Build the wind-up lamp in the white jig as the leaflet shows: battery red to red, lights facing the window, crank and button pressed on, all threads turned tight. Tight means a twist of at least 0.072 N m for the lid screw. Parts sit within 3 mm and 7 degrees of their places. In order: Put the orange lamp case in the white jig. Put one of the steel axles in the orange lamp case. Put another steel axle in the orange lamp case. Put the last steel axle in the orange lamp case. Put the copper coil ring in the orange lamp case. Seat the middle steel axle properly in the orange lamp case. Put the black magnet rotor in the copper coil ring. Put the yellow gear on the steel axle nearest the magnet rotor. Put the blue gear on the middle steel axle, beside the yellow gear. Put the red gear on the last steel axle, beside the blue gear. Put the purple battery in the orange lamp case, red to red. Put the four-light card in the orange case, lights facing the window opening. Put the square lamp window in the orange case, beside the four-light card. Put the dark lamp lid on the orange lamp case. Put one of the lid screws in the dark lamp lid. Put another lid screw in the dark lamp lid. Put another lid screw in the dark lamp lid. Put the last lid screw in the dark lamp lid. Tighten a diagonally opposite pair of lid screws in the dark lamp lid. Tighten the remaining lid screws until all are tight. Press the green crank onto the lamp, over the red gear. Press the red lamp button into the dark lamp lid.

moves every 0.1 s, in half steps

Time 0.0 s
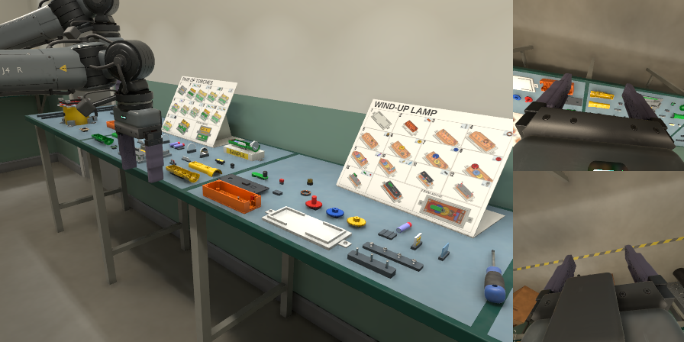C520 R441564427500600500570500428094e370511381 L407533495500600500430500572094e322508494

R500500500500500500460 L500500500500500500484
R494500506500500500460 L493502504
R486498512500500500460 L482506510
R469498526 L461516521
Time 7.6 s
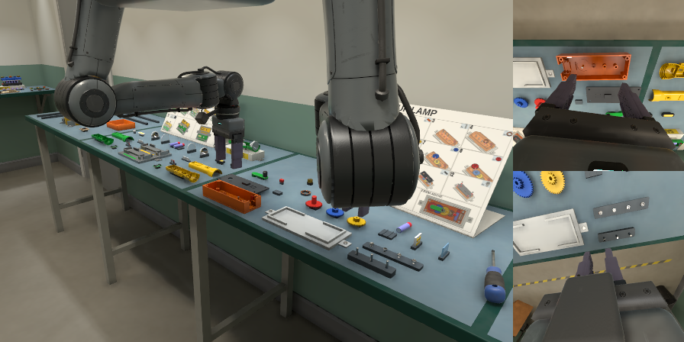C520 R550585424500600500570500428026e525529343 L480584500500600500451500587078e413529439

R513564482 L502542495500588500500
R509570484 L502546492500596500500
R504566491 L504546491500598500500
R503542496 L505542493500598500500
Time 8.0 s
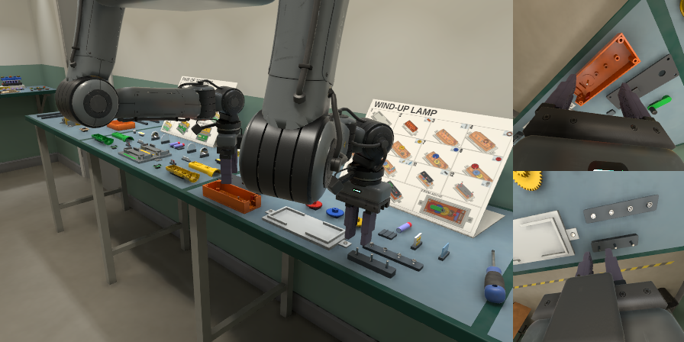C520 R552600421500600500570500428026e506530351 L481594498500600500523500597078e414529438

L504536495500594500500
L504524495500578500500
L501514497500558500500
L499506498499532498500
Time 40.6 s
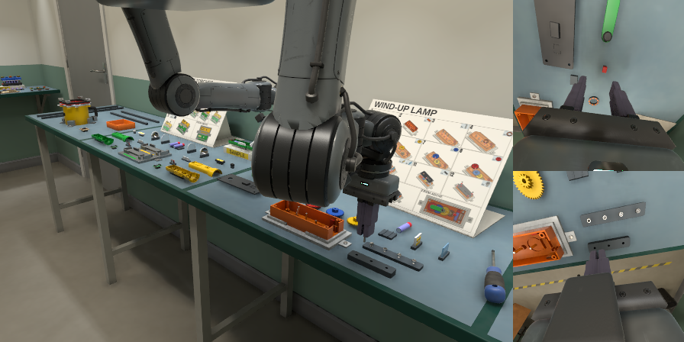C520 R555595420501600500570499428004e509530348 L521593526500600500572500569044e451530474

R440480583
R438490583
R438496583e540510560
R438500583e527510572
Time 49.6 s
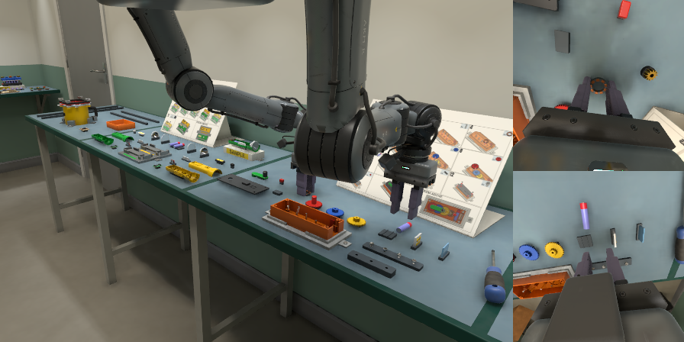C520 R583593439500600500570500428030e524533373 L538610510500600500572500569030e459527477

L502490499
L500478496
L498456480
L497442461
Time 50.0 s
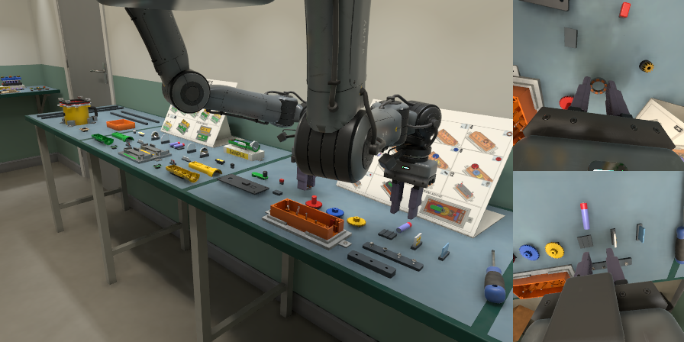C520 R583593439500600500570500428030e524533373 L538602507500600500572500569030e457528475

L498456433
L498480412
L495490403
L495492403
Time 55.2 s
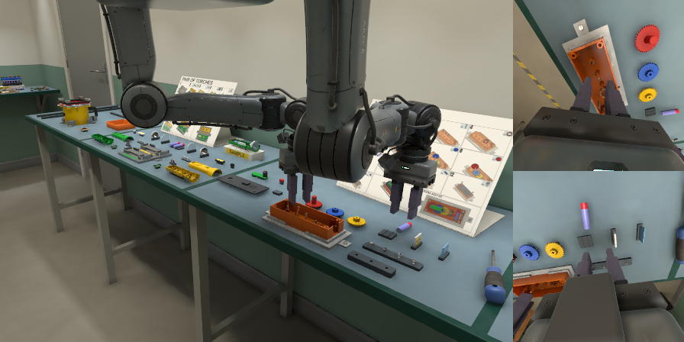C520 R582593439500600500570500428030e524533374 L525595461500600500598500519026e438533457

L493504508501526502500
L499502503
hold
hold
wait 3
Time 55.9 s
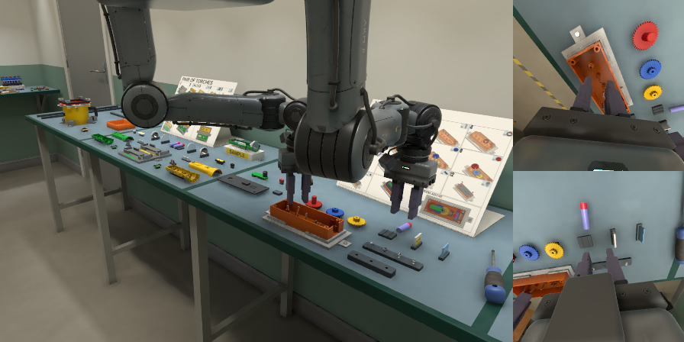C520 R583593439500600500570500428030e524533374 L525595462500600500599500512026e438533457

L500506500
L500512500
L500522500
L500530500
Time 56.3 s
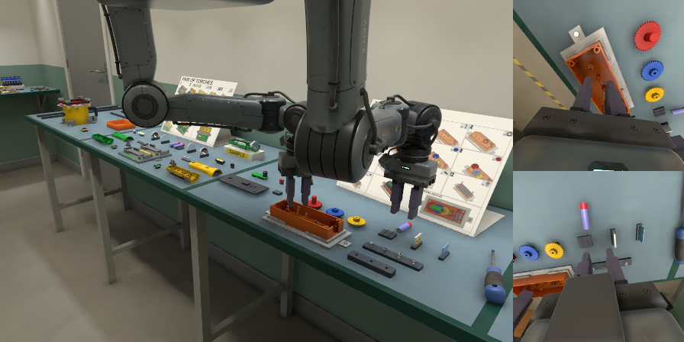C520 R583593439500600500570500428030e524533373 L525597462500600500599500512026e438533459

L499524498
L499512498
L500506500
hold
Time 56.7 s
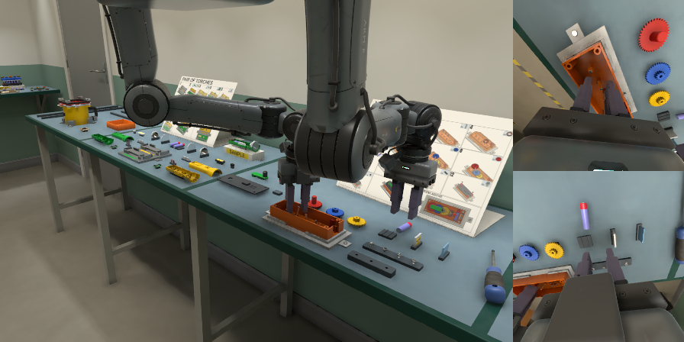C520 R583593439500600500570500428030e524533373 L525601462500600500599500512026e438533462

hold
L500498500500500500473
hold
hold
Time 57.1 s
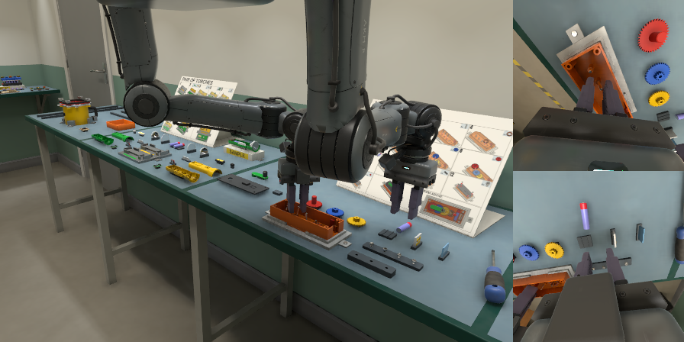C520 R583593439500600500570500428030e524533373 L525601462500600500599500512013e438533462

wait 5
L500502500
L500504500
L500508500
L500510500
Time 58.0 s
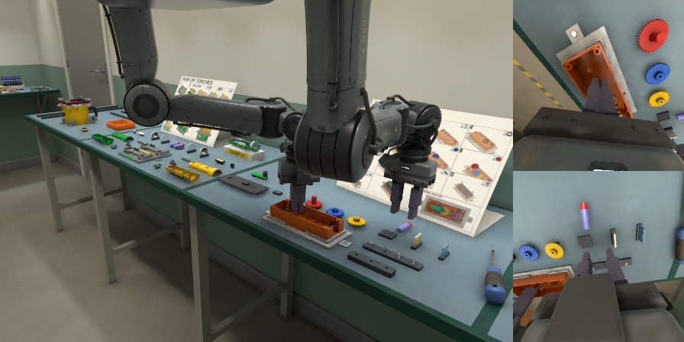C520 R583593439500600500570500428030e524533373 L525602462500600500599500512003e438533462

L500510500
L500512500
L499512498
L499512498
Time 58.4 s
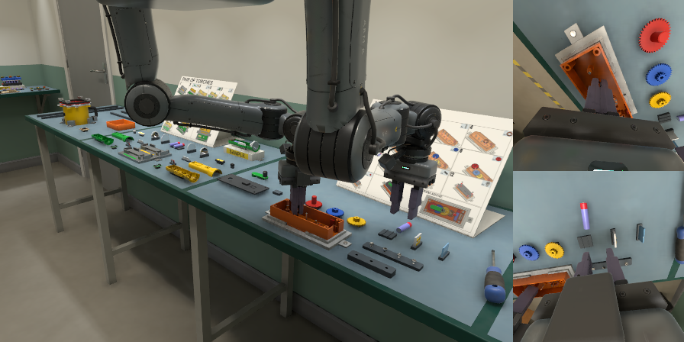C520 R583593439500600500570500428030e524533374 L525603462500600500599500512003e439533462

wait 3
L499504498
L499502498500500500512
L499500498
hold
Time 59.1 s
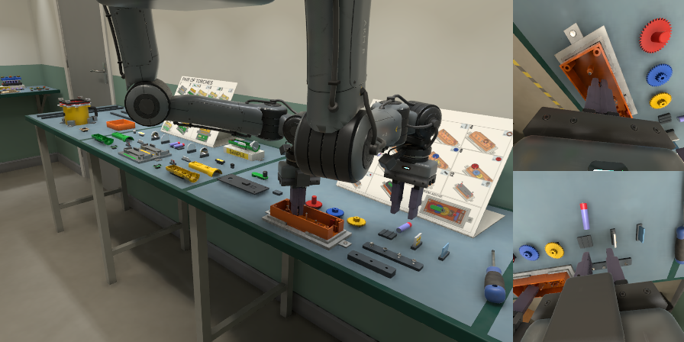C520 R583593439500600500570500428030e524533373 L525603462500600500599500512003e438533463

hold
L500500500
hold
hold
L500486500
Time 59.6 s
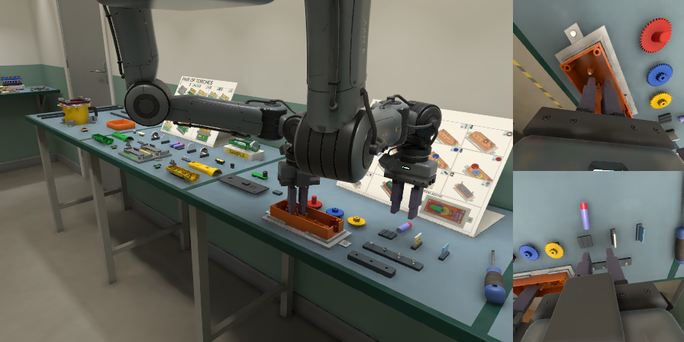C520 R583593439500600500570500428030e524533373 L525603462500600500599500512015e438533463

L502474504500500500514
L505474518500494500500
L511482537500488500500
L519488565500484500500
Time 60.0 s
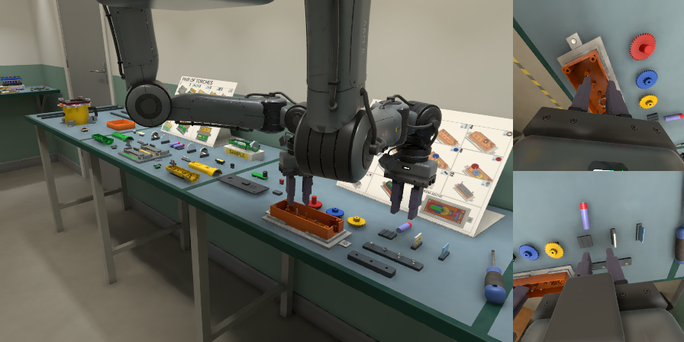C520 R583593439500600500570500428030e524533373 L527598468500600500598500518029e439533460

L526490586500478500500
L527494597500476500500
L526496595500476500500
L526500595502476499500
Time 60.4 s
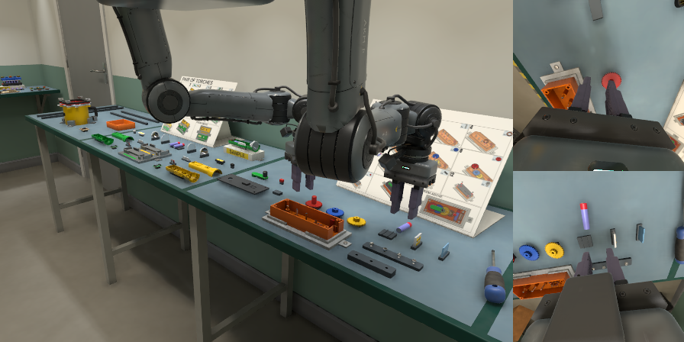C520 R583593439500600500570500428030e524533373 L532597489500600499593500536029e447532464

L529502596502476499500
L529504596500478500500
L528506594500478500500
L528508594502476499500
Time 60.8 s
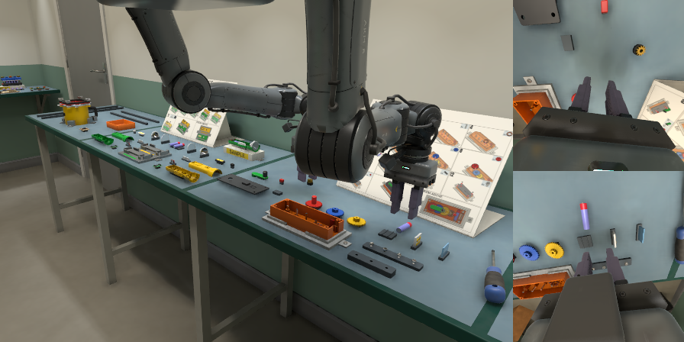C520 R583593439500600500570500428030e524533373 L539598510500600499586500552029e458528474

L525508593502476499500
L523514585502476499500e545468549
L520520575500478500500e544466544
L514520551500482500500
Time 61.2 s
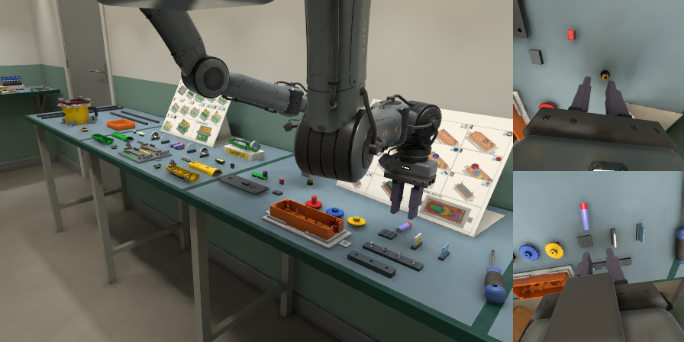C520 R583593439500600500570500428030e524533374 L544601528500600499575501566029e468521486

L508514527503486501500
L503508510
L501502502500498500500
L500500500
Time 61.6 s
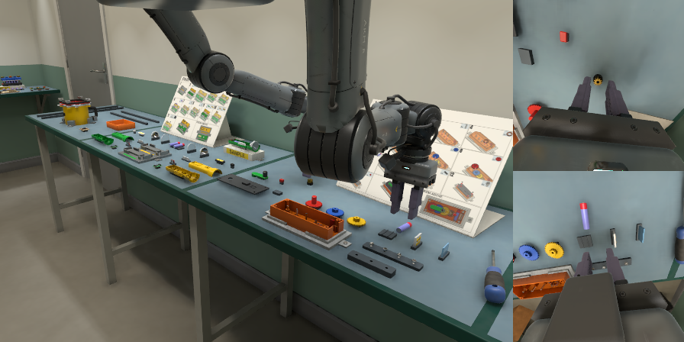C520 R583593439500600500570500428030e524533373 L544603530500600500572500570029e471518489

hold
hold
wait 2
L500506500
L499510498
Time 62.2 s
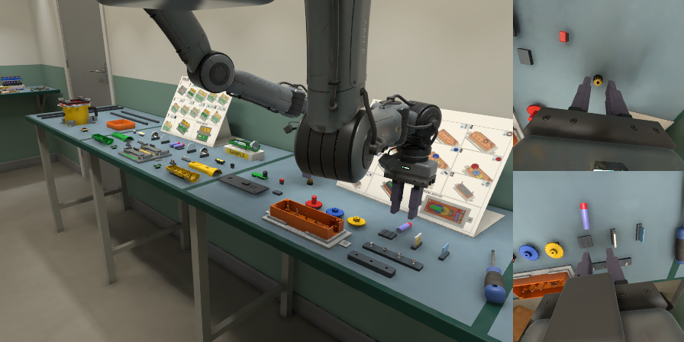C520 R583593439500600500570500428030e524533373 L544603530500600500572500570029e471518489

L501518497
L501524497
L502518499
L500510500
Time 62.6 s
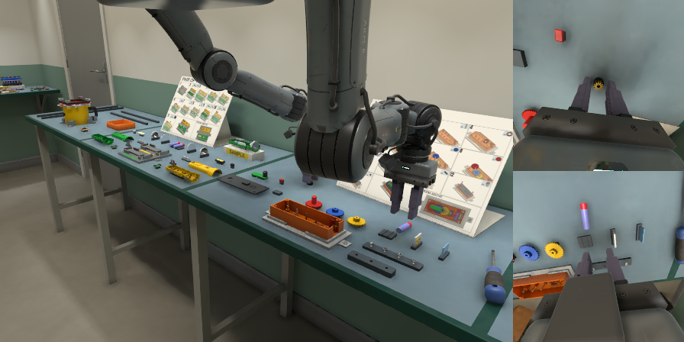C520 R583593439500600500570500428030e524533373 L545608530500600500572500570029e473517489

hold
L500502500
L500502500502500499470
hold
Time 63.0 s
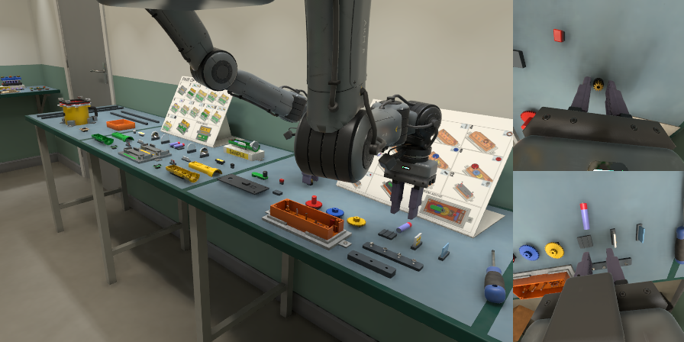C520 R583593439500600500570500428030e524533373 L545608530500600501572500569029e473517489

L500500500
hold
hold
hold
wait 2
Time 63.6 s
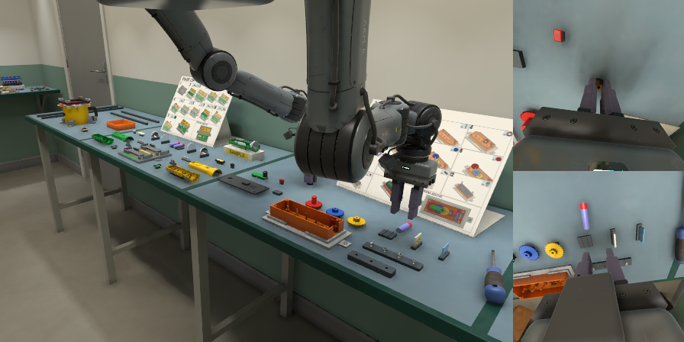C520 R583593439500600500570500428030e524533374 L545608530500600501572500569013e473517489

L500490500
L498480496
L497476481
L496472463
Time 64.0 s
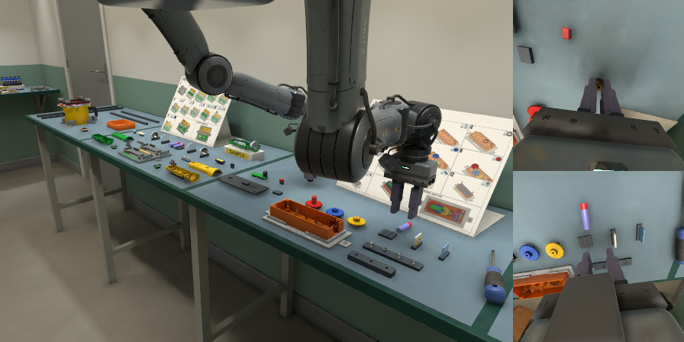C520 R583593439500600500570500428030e524533374 L544604527500600501572499570013e470519487

L493462436
L490456414498500501500
L489470404
L489486404
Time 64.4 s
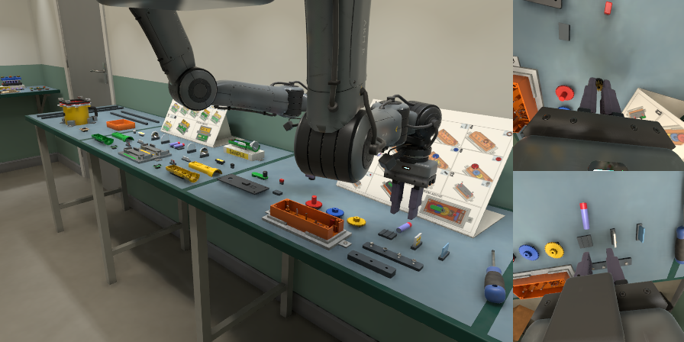C520 R583593439500600500570500428030e524533374 L542596508500600500572500570013e461527475

L487494405
L489496404
L490498405
L490498405
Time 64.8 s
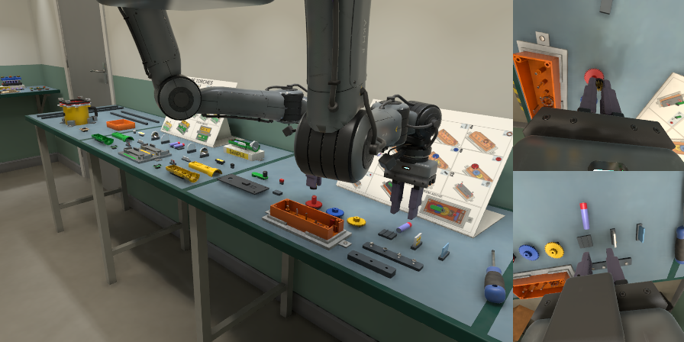C520 R583593439500600500570500428030e524533374 L540595490500600500572500570013e454530466

L488498406
L488500406
L488500406
L489502408
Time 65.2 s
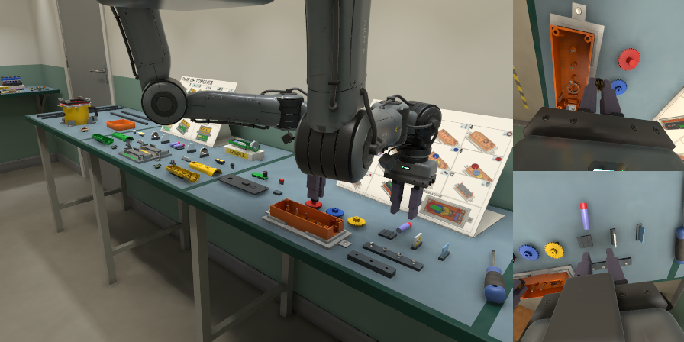C520 R583593439500600500570500428030e524533374 L537595466500600500572500570013e448532460

L490504414
L491504425
L493504449
L496506472
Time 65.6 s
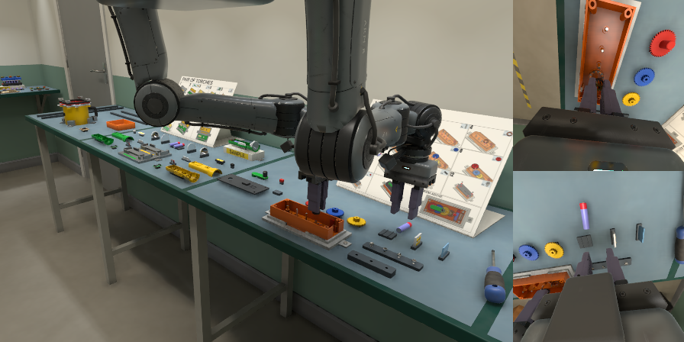C520 R583593439500600500570500428030e524533374 L535596452500600500572500570013e446532458

L499510489
L501514497
L500514500
L500510500
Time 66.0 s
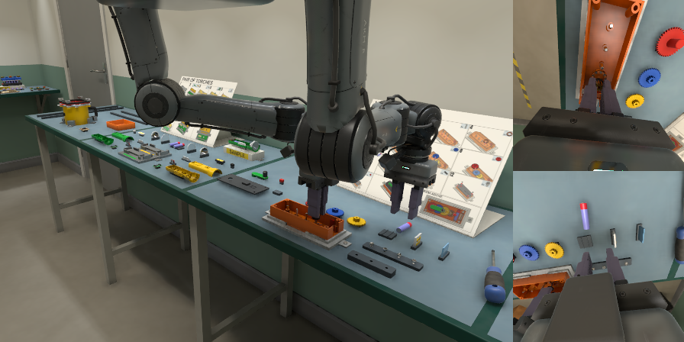C520 R583593439500600500570500428030e524533373 L535599451500600500572500570013e446532458

hold
hold
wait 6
L500502500
L500504500
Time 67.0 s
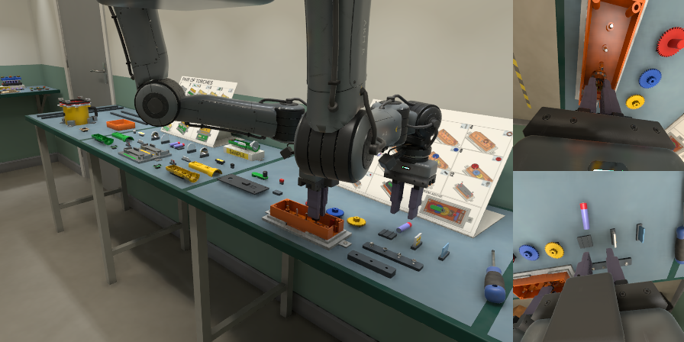C520 R583593439500600500570500428030e524533373 L535600451500600500572500570013e446532458

L500506500
L500506500
L500504500
L501504502
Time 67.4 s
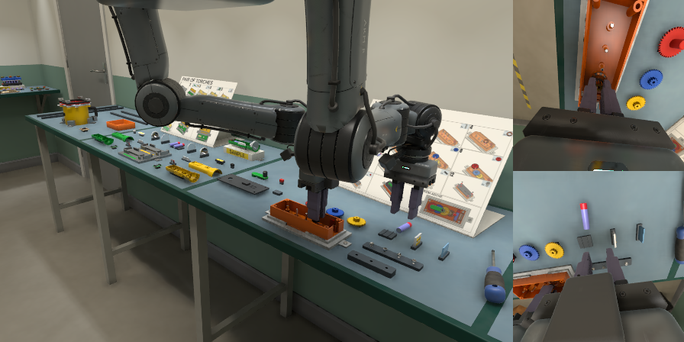C520 R583593439500600500570500428030e524533374 L535601451500600500572500570013e446532458

L500504500
L500506500
L500508500
L500510500
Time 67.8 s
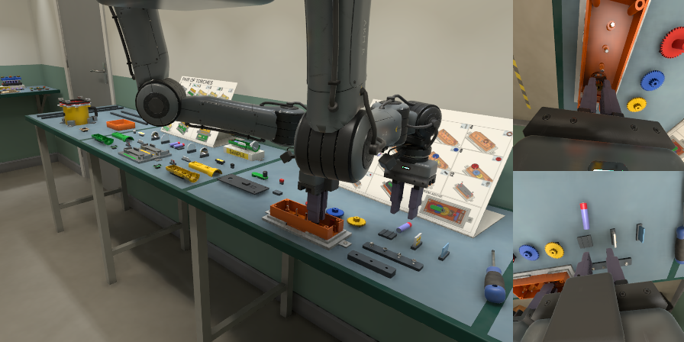C520 R583593439500600500570500428030e524533373 L535602451500600500572500570013e446532459

L500512500
L500512500
L500510500
L500508500
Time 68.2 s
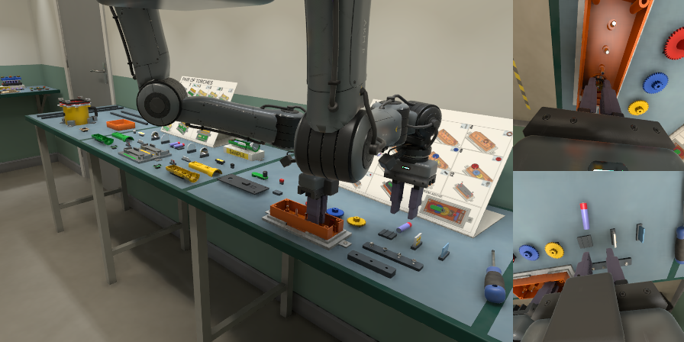C520 R583593439500600500570500428030e524533373 L535605451500600500572500570013e447532459

L500506500
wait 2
L500500500500500500510
L500500500500500500509
hold
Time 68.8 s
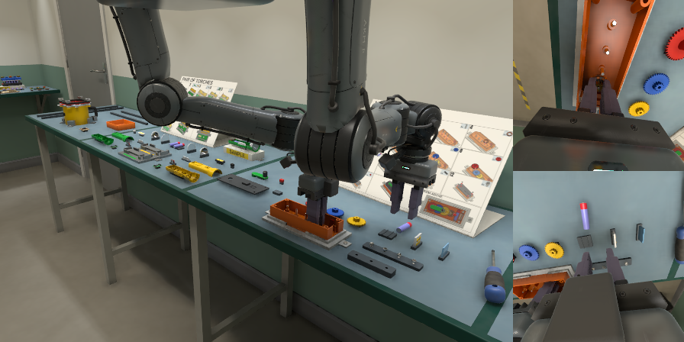C520 R583593439500600500570500428030e524533373 L535605451500600500572500570013e447532459

hold
hold
hold
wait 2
L500494500
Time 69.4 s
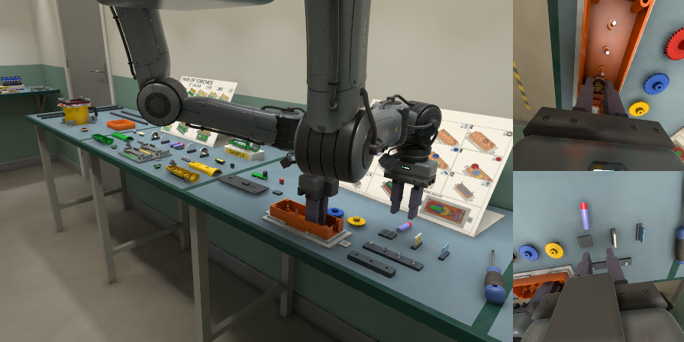C520 R583593439500600500570500428030e524533374 L535605451500600500572500570022e447532459

L500484500
L500474500
R498500501 L499470503500500500506
R493500508 L491474516
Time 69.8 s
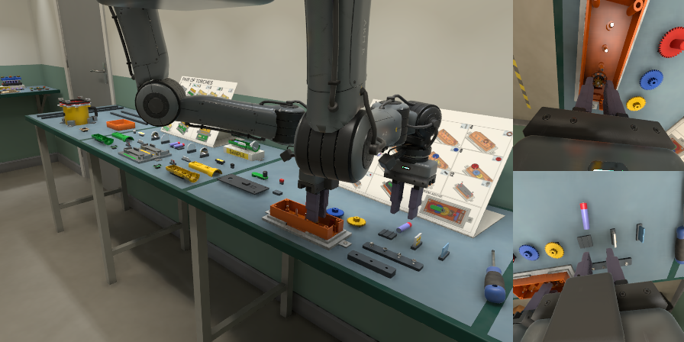C520 R583593439500600500570500428030e524533373 L535600451500600500572500570022e446532458

R486500517 L480482534
R470506532 L463488558
R457512546 L454492579
R447518558 L447494588
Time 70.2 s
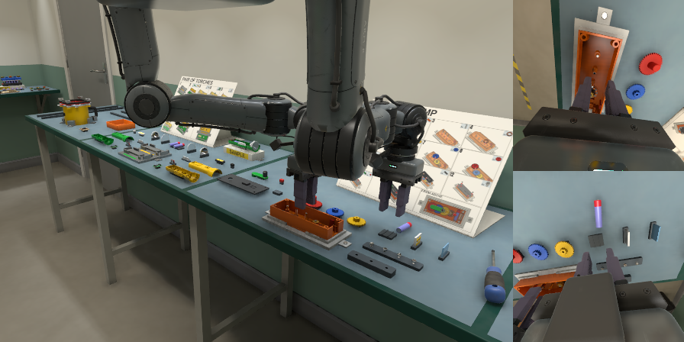C520 R578594444500600500570500428030e524533376 L530597461500600500572500570028e438533458

R446524559 L447496588
R449526553 L448498585
R457524546 L448500585
R468520533 L451502586
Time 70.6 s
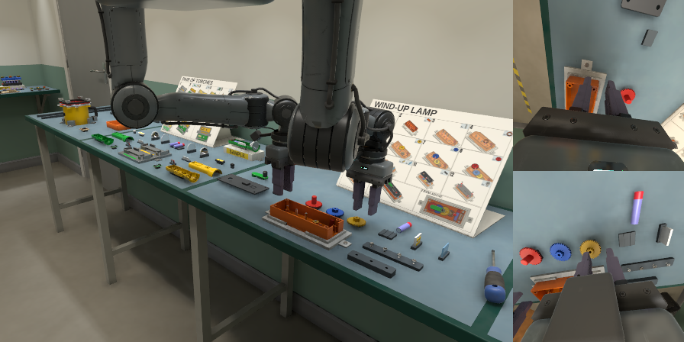C520 R565600458500600500570500428030e522532383 L516596483500600500572500570028e431533456

R483514518 L451504586
R495506507 L451506586
L450506584
R500500500 L448506585
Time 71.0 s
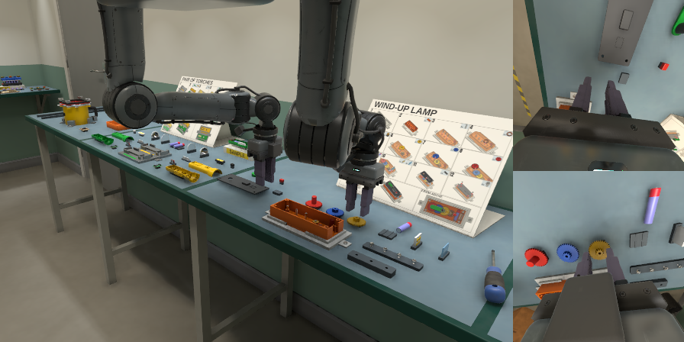C520 R563602460500600500570500428030e521532385 L505598502500600500572500570028e430533455

L450510584
L454516579
L462518568
L473516547
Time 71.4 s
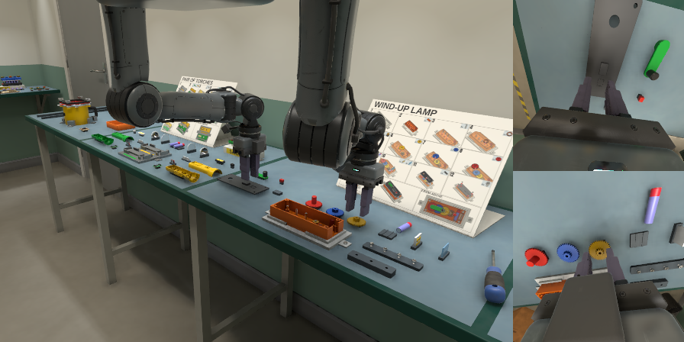C520 R563602460500600500570500428030e521532385 L494601519500600500572500570028e431533459

L485512526
L492506511
hold
hold
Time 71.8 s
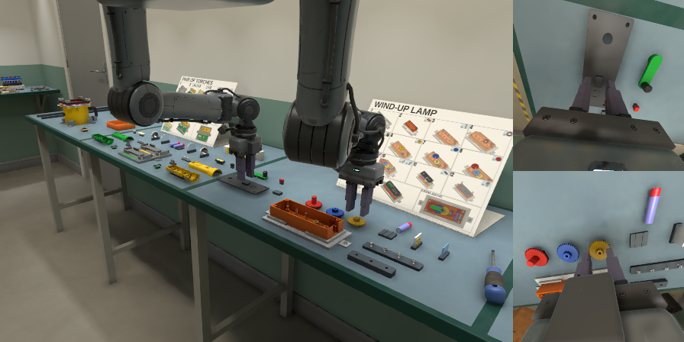C520 R563602460500600500570500428030e521532385 L492602523500600500572500570028e431533461

hold
R501512497
R500524496
R497524495
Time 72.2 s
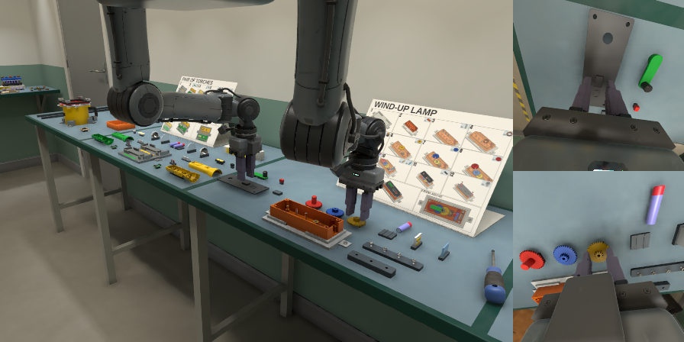C520 R563605460500600500570500428030e520532386 L492602523500600500572500570028e431533461

R499518498e491498512
hold
R501502502
R500500500
R500500500500500500470
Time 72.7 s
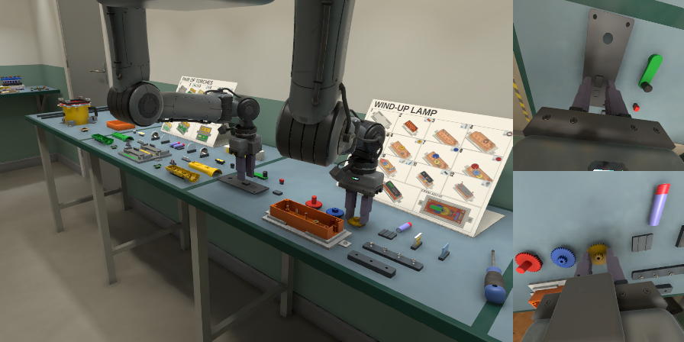C520 R563607460500600500570500428030e518531387 L492602523500600500572500570028e431533461

hold
hold
hold
hold
hold
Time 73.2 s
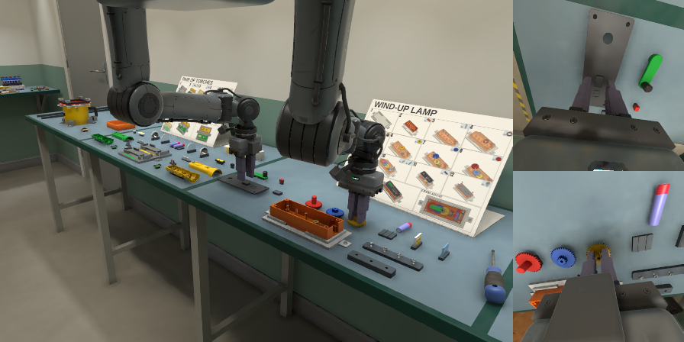C520 R563607460500600500570500428013e518531387 L492602523500600500572500570028e431533461

hold
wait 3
R500490500
R497476499
R486454499
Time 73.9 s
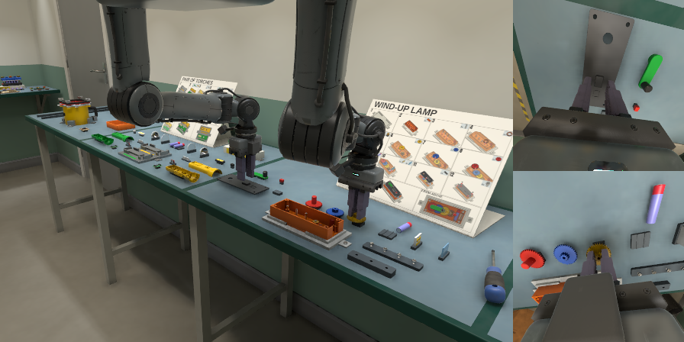C520 R562603460500600500570500428013e519532386 L492602523500600500572500570028e431533461

R469440497
R442456493
R421484493
R412498493
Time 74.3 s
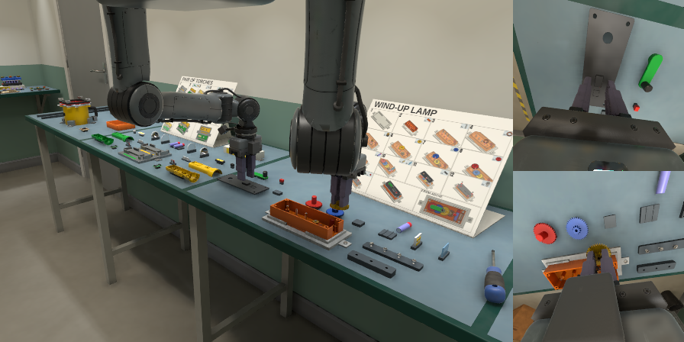C520 R548595458500600500570500428013e521533378 L492602522500600500572500570028e431533461

R415500494
R424504494
R434508495
R453510498
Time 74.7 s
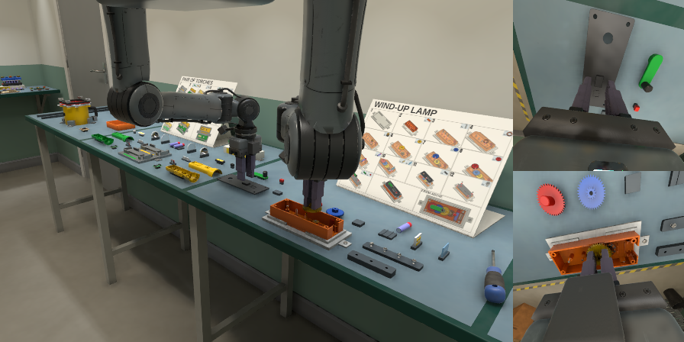C520 R532597457500600500570500428013e519533374 L492602523500600500572500570028e431533461

R474510498
R490506499
R497502499
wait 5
R500502500
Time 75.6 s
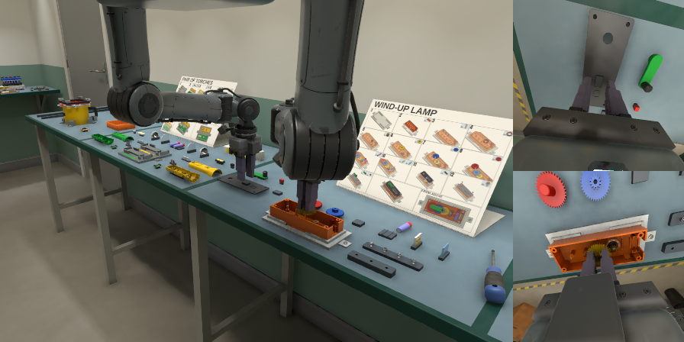C520 R530598457500600500570500428013e518533373 L492602523500600500572500570028e431533461

R501504497
R501504497
R499504498
R500504500
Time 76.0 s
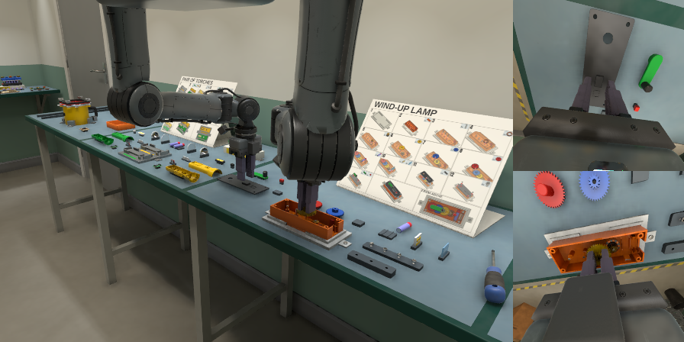C520 R530599456500600500570500428013e517533373 L492602523500600500572500570028e431533460

R500506500
hold
R500504500
R500506500
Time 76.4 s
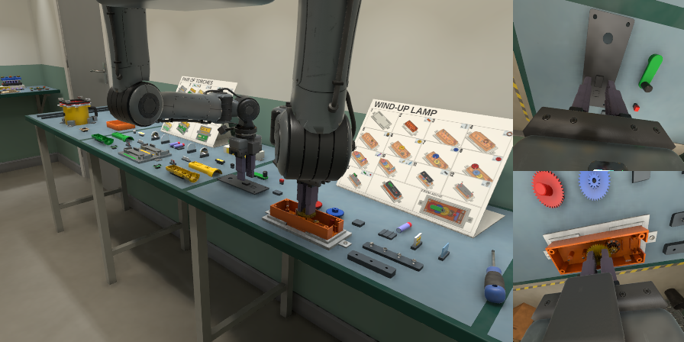C520 R530599456500600500570500428013e516533373 L492602523500600500572500570028e431533461

R500510500
R500510500
R500510500
R500510500
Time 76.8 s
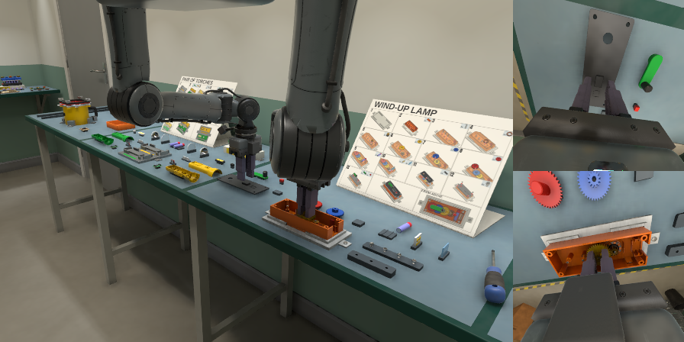C520 R530602456500600500570500428013e514533374 L492602523500600500572500570028e431533461

R500512500
R500510500
R500508500
hold
